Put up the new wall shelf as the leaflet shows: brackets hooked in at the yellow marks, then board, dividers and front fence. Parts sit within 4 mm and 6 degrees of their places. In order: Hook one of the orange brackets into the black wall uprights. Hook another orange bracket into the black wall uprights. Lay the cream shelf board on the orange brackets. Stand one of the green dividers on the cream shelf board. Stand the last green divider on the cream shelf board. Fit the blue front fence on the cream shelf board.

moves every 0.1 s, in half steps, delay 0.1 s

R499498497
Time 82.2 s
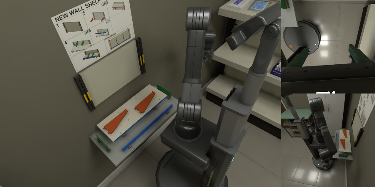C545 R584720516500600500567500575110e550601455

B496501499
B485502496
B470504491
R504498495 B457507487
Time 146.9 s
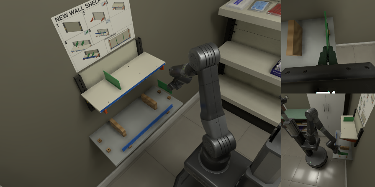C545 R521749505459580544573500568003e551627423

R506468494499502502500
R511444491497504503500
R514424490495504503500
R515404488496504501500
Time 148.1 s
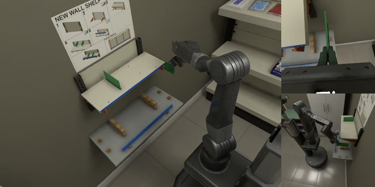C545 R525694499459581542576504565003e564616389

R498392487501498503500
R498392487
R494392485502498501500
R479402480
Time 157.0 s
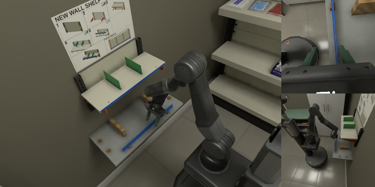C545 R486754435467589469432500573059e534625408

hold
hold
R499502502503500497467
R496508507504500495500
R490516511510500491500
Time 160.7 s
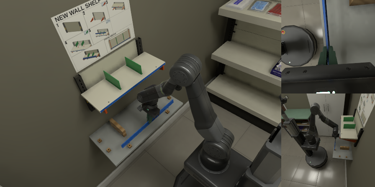C545 R483755439482597482432501573003e530625404

R517428489503502499500
R520410486
R520402486
R516398491
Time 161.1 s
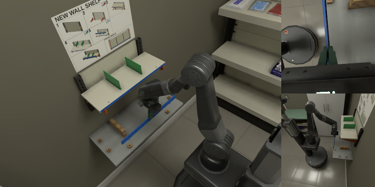C545 R486741437482597484433500574003e541620395

R510396497
R504396501
R498396506
R492396510
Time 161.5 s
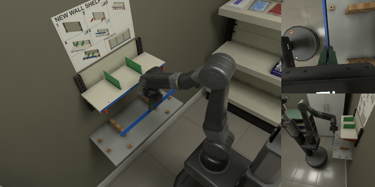C545 R488718436482597484433500574003e555616386

R487396513
R484398516498500499500
R484398516
R484398516497500501500
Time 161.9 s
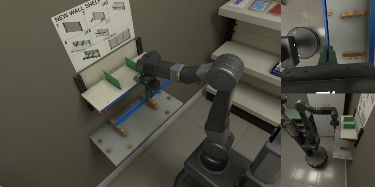C545 R485693439482597483433500574003e558615383

R482400517
R470410526
R458428536499498502500
R447468543
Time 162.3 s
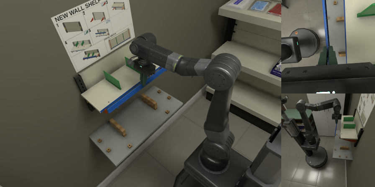C545 R481674443482597483433500574003e556616386

R444504547501498503500
R456518536
R474514521
R491504508
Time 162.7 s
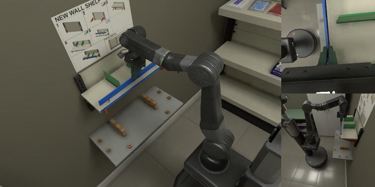C545 R470671452481597483431500573003e545619394

R499500502
R503498499502500501500
hold
hold
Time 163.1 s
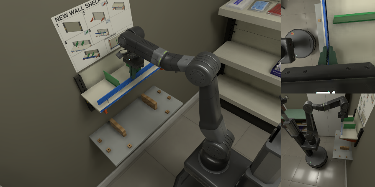C545 R469672453481597483432499573003e543619395

R502502501
R502508501
R502510501502502501500
R502510501
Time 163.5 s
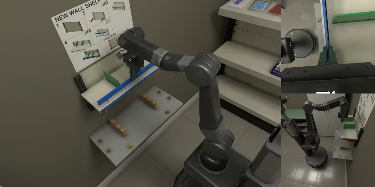C545 R469673454481597483431499573003e543619395

R502508501
R502510501
R503510499
R503510499
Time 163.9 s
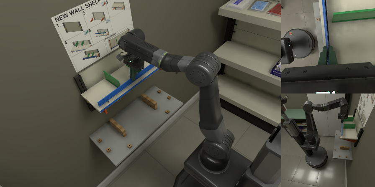C545 R469676454480597484432498573003e544619395

R503510499
R501510498
R501508498
R503508499
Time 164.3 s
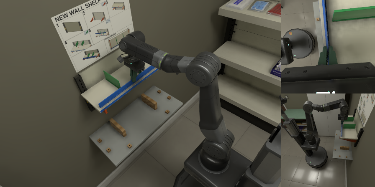C545 R469678454480597484432498573003e544619395

R503504499
hold
hold
R500502500500500500515
hold
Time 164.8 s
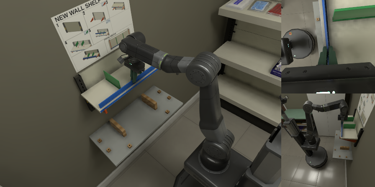C545 R469679454480597484432498573003e544619395

hold
hold
R503498499
hold
hold
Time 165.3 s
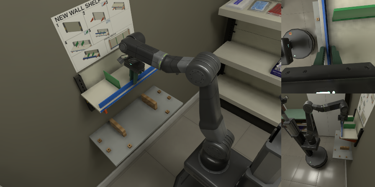C545 R468680454480597484432498573018e543619395

R503488499
R503476499
R504456495502500501500
R510444489503500503540
R531454466509500510540
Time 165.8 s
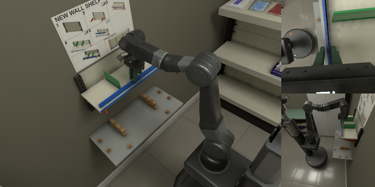C545 R469675454480597485432498573018e544619395

R552472446518500517540
R563478433523500520540
R562482435523500520540
R555484443520500517540
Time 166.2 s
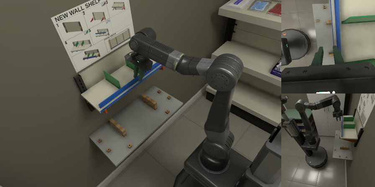C545 R478667444470595496433482572037e562615381

R548486451516500516540
R533492465511500510533
R520494479506500506500
R507498492
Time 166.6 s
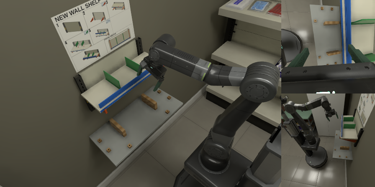C545 R488664433459591508436465569110e582616368

hold
hold
hold
hold
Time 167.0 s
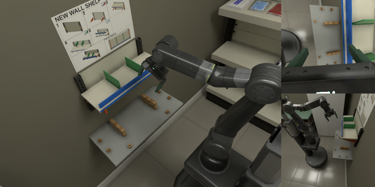C545 R489664432458590508437464569110e584616367

hold
hold
R498500499
hold
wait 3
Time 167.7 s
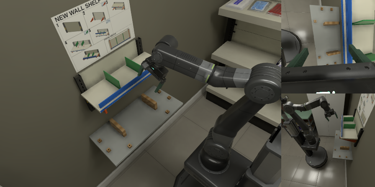C545 R489664432458590508437464569110e584616367

hold
hold
hold
hold
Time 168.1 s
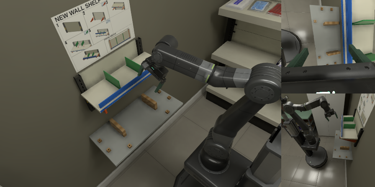C545 R489664432458590508437464569110e584616367

hold
hold
hold
hold
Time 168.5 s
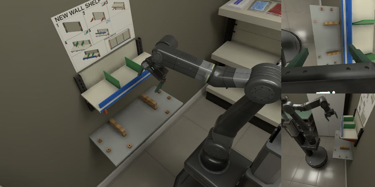C545 R489664432458590508437464569110e584616367

done
